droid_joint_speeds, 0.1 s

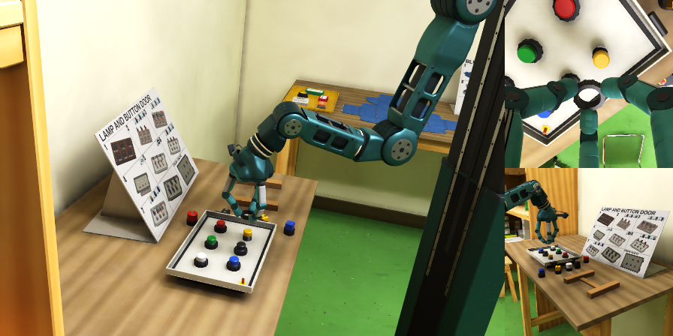R joints 1 9 100 -8 -71 -168, 499 -23 118, -1 0 -100, -97 23 1, 26, tips 0 -21 152, 19 11 152, -19 11 152. Torso joints 843. Base. Camera 799 953 696, -27 -87 -42, -96 25 9

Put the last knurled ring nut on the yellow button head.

[-0.04, 0.13, -0.26, -0.04, 0.08, 0.05, 0.92, 0.000, 0.000, 0.000, 0.000, 0.000, 0.000, 0.000, 0.000, 0.000, 0.000, -0.026, 0.000, -0.13]
